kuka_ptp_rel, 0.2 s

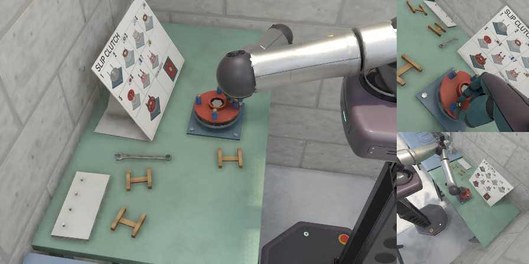R joints -13 101 -64 113 -38 -91 55, 416 -196 958, 0 0 -100, 97 25 0, 5, tips 15 32 125, 15 61 126, 6 44 74, -10 40 66, -21 39 59. Torso joints 928. Base. Camera 360 815 1875, 12 -68 -73, -99 -17 0

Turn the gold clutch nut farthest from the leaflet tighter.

GRIP(0.0)
SET_thumb({thumb_x 0.6, thumb_y 3.2, thumb_z -0.4})
SET_index({index_x 0.5, index_y -4.2, index_z -0.3})
